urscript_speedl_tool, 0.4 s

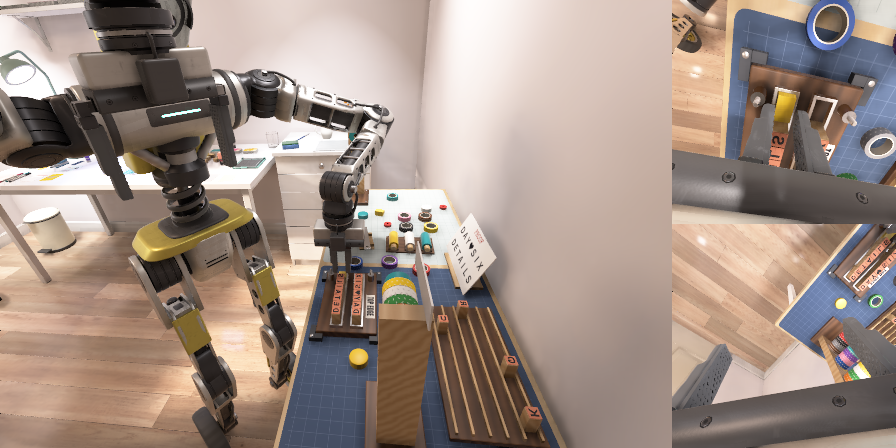R -186 116 336, 0 100 0, 70 0 71, 110. L -12 464 584, 0 100 -1, 99 0 -12, 20. Base. Camera 526, -3 51 86, 100 5 0

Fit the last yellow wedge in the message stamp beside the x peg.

speedl(in_tool([0.000, 0.000, 0.000, 0.00, 0.00, 0.00]), a=5) # right
rq_move(0) # right
speedl(in_tool([0.179, 0.044, -0.046, 0.01, -0.01, 0.93]), a=5) # left
rq_move(202) # left
set_base([0.000, 0.000, 0.000])
